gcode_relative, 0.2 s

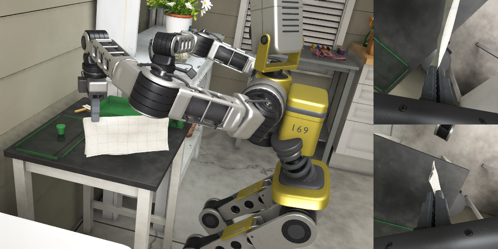R 336 150 178, 0 0 -100, -63 77 0, 2. L 480 268 177, 0 0 -100, -63 77 0, 2. Base. Camera -21 1084 609, 25 -88 -41, -94 -32 12

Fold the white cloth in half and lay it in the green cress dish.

T1 G91 G1 X0.0 Y0.0 Z0.0 A0.0 B0.0 C0.0 S0.0
T2 G91 G1 X0.0 Y0.0 Z0.0 A0.0 B0.0 C0.0 S0.0
